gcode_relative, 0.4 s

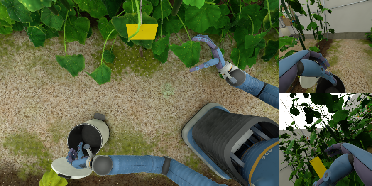R 674 -83 848, 73 69 1, 66 -70 29, 116, tips 15 -27 139, 23 111 142, 6 111 142, -11 111 137. L 757 642 680, 58 -3 -82, -11 -99 -4, 42, tips 15 -13 145, 23 -70 142, 6 -70 142, -10 -71 137. Camera 700 228 1722, 3 -2 -100, -71 -71 0

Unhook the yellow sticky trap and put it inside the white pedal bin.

T1 G91 G1 X0.0 Y-0.1 Z0.0
T2 G91 G1 X34.7 Y-81.0 Z18.0 A3.6 B-3.5 C-15.8 S42.2
